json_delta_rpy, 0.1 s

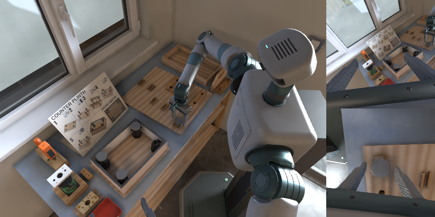R 313 -344 57, -1 1 -100, 73 -68 -1, 78. L 506 321 546, 44 -80 -41, -90 -38 -21, 128. Base. Camera 383 482 1205, 2 -62 -78, -100 -4 0

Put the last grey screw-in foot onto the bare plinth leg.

{}
